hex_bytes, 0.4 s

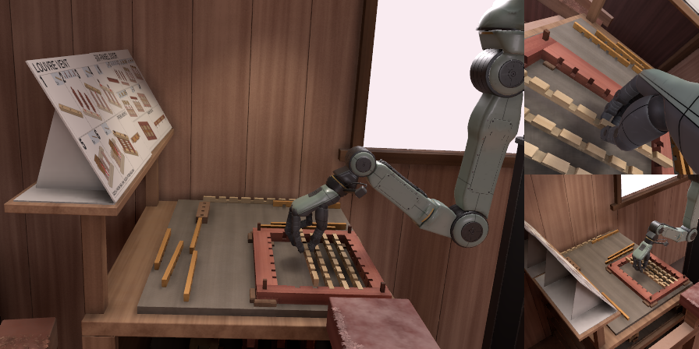R 140 523 1268, -2 100 -3, -100 -2 -2, 6, tips 19 43 149, 31 68 151, 8 69 150, -13 51 68. Base. Camera 592, 1 26 97, 100 -5 0

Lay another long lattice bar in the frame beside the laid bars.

7FD7FC83E800800800FFF800800800800800800800800800800800800800800800
